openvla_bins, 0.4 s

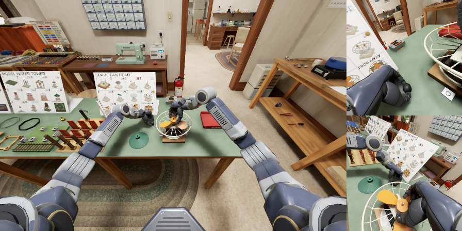R 2 20 647, -27 81 52, -59 -57 57, 27, tips 15 18 124, 15 75 125, 6 44 74, -10 40 66, -22 39 60. L -150 52 791, 32 75 58, -36 66 -66, 10, tips 16 -30 125, 15 -65 126, 7 -45 63, -10 -43 56, -22 -42 51. Base. Head 0 45. Camera 609, -1 -71 -71

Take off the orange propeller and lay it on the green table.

128 128 128 128 128 128 46 128 130 128 128 123 128 128 128 128 128 128 128 128 128 128 128 128 128 128 128 128 53 128 137 128 128 119 129 128 128 129 128 128 129 128 128 128 128 128 128 128 128
